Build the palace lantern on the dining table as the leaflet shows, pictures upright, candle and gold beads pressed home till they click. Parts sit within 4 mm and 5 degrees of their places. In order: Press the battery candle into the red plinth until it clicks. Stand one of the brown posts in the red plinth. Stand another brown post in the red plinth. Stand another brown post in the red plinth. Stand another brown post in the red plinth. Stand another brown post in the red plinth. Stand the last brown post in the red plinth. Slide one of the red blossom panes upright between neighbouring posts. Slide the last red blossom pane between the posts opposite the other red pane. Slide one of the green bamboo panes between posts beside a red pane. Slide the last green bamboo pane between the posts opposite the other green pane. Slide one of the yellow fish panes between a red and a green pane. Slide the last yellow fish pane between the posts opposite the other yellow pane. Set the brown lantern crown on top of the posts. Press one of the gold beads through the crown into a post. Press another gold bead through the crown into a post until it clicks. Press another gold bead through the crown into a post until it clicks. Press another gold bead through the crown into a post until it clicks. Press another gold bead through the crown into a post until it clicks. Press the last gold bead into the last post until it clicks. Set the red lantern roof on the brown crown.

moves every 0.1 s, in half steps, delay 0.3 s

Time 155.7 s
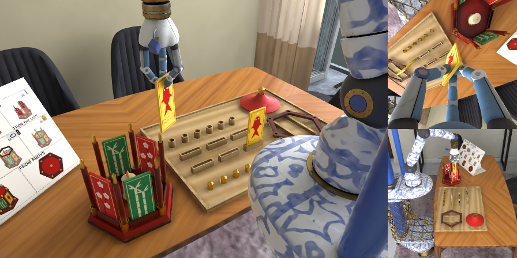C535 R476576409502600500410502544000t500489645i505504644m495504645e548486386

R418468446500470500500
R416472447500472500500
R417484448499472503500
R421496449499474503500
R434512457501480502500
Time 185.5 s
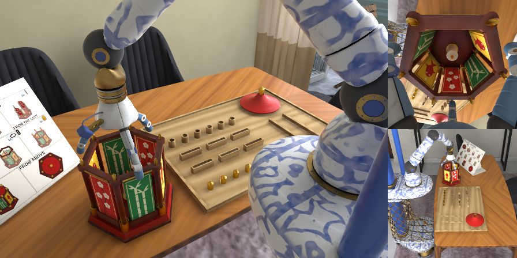C535 R457611385501600501450500586142t500397631i590552633m410551633e523500384

R500468500
R502482499
Ri501500499
R500502500
hold
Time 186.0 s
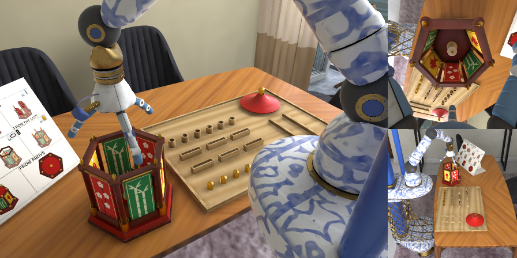C535 R457600385501600501450499586142t500391627i595555629m405555629e527496383

R503502501t500503502i497499502m503499502
R520502504499496498500t500509507i492496505m508495505
R541500509500490500500t500512510i489494508m511493508
R565502516500482500500t500511509i489494508m511493508
R582508518500476500500t500511508i490494508m510494508
R594510520500472500500t500510507i490494508m510494508
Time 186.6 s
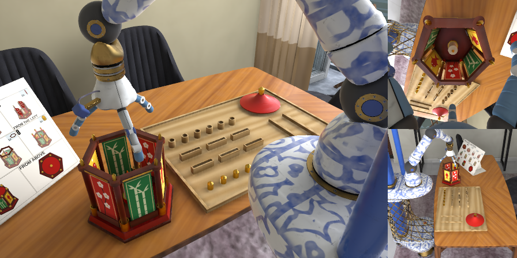C535 R460600385501600501448500585142t500397632i589552633m411552633e530494383

R601510522499468498500t500510506i490494507m509495507
R601512522499468498500t500509505i489494505m510495505
R598514521499468498500t500508503i489494503m511494503
R596518522499470498500t500506502i491495501m510495501e560478490
R591524519499472498500t500506500i490494500m509494500
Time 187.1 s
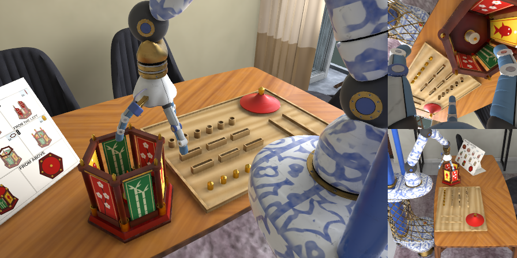C535 R484601390500600501428499569142t500414644i574543645m425543644e547485381

R574538517499480498500t500506500i490494500m510494500
R555556511499486498500t500508500i490494500m510494500
R530578509499492498500t500510500i490494500m511494500
R512594504t500509500i490494500m511494500
R503600501t500509500i490494500m511494500
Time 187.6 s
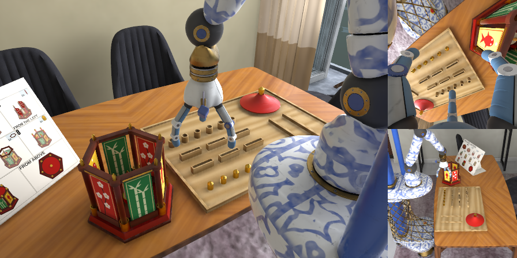C535 R506607395499600500414499551125t500425647i559534647m440534647e556482381

R500598500t500508500i490494500m511494500
R497586499t500509500i490494500m510494500
R497572499t500509500i490494500m510494500
R498554501t500510500i490494500m510494500
R498536501t500510500i489494500m510494500
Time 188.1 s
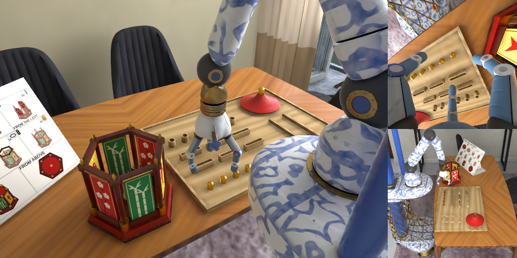C535 R510631396501600499412501548091t500439647i543525647m457525647e540493392

R500518500t500511500i489494500m510494500
Rt500512500i490494500m510494500
Rt500512500i495497500m504497500
Rt500512500i496498500m504498500
Rt500513500
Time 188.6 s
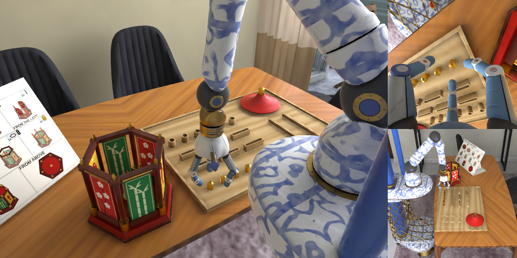C535 R510643396500600500412501548053t500457647i526515647m474515647e527502392

Rt500504499i493496498m507496498
Rt500512495i483490492m518490492
Rt500502499i498499499m502499499
Rt500508498i494497497m506497497
Rt500498503i510505504m490505504
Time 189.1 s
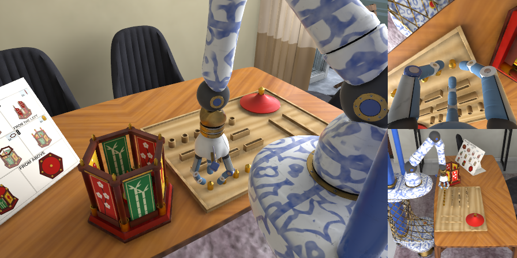C535 R510643396500600500412500548030t500473646i518510646m482511646e527501392

R500504500m492504503
R499504498t500496502
R499504498i503502501
hold
hold
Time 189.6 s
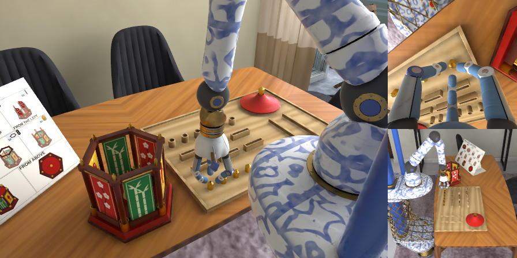C535 R510643396500600500412500548029t500477647i519511646m481511646e526502392

R499520504
R500534506
R499536504
R501530502
R500518500
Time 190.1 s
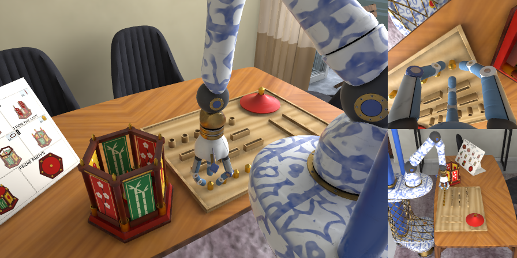C535 R510647396501600500412501548032t500476647i521512646m479512646e523505392

hold
hold
hold
R500504500t500506500i495498500m504498500
Rt500511500i491495500m509495500
R502506499t500503499i497498499m503498499
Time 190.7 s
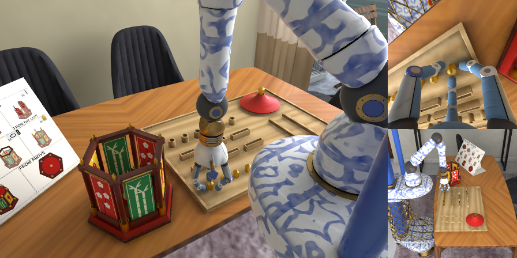C535 R510650397500600500412500548032t500476647i521512646m479512646e520508391

Rt500506497i492495496m508495496
Rt500503500i497498500m503499500
R499502498m501500502
R499500498t500500499i499499499m501500499
R500496500t500504497i493496495m507495495
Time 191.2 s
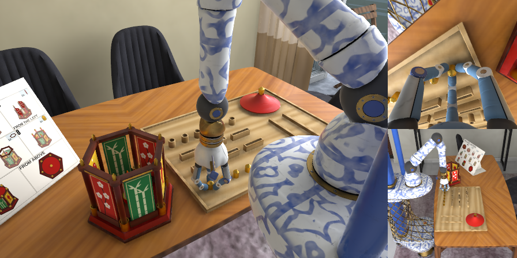C535 R510651397500600500412500548015t500485646i513507645m486508645e519508391

R500482500t500506496i491495494m509494494
R500464500t500505498i494497497m506497497
R499440498
R497422497t500505498i494497497m506497497
R492408494t500506497i492496496m507496496
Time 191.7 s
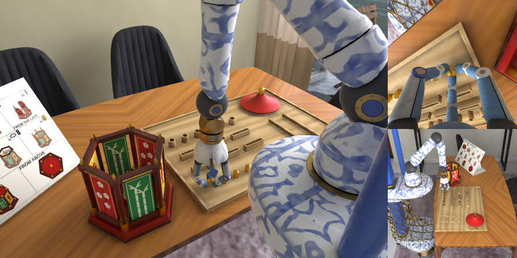C535 R510646396500600500412500548013t500485645i512507645m487507645e524504392

R483404493t500507496i491495495m509495495
R473406490m509494495
R464412487
R450420484i491494495
R437428477e522484478
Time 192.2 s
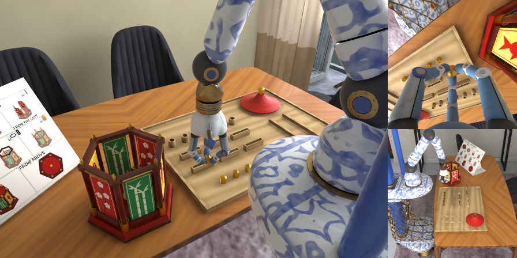C535 R507624395500600501412500548013t500486645i512507645m488507644e542491390

R423442472
R412456471
R404470468
R402480466
R400484467
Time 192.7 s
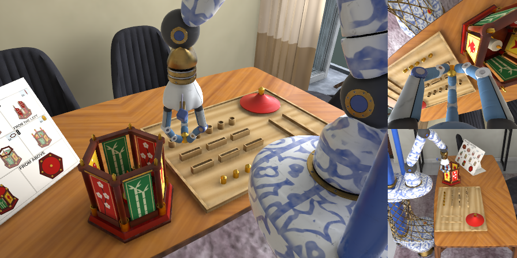C535 R488603389500600500412500548012t500485645i512507645m488507644e548486384

R402484466
R401484464
R401486464
R402492466
R407498469
